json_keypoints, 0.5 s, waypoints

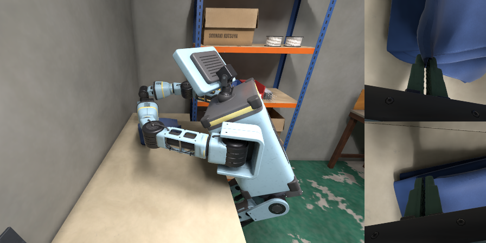R 724 -302 98, 11 -23 -97, -84 -54 3, 3. L 584 -84 98, 9 -20 -98, -84 -54 4, 5. Base. Camera 112 827 676, 24 -86 -45, -96 -28 1
{"right": {"points": [710.8, -273.6, 213.7, 734.2, -295.5, 97.4, 714.6, -308.1, 98.2]}, "left": {"points": [574.1, -60.7, 215.3, 573.6, -91.2, 98.6, 594.9, -77.3, 97.7]}, "base": [0.0, 0.0, 0.000]}

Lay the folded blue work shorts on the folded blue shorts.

{"right": {"points": [723.2, -266.4, 192.4, 751.9, -284.8, 76.9, 735.2, -295.7, 76.2]}, "left": {"points": [585.4, -52.5, 194.4, 592.6, -78.5, 76.8, 612.8, -65.4, 77.7]}, "base": [-0.2, -0.2, 0.000]}
